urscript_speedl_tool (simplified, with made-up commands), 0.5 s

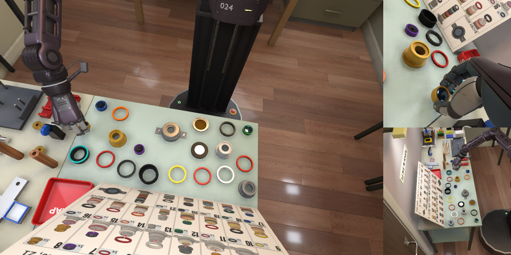R -279 570 287, 0 100 0, 37 0 -93, 23, tips 13 21 104, 20 57 105, 5 56 105, -8 34 50, -17 33 45. Base. Camera 621, 7 89 45, 100 -8 0

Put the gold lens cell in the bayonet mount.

speedl(in_tool([0.208, 0.080, -0.020, 0.00, -0.01, -0.06]), a=5)
rq_move(228)
set_thumb([0.000, 0.000, 0.000])
set_index([0.000, 0.000, 0.000])
set_middle([0.000, 0.000, 0.000])
set_ring([0.001, 0.002, -0.001])
set_little([0.000, 0.000, 0.000])
set_base([0.000, 0.000, 0.000])
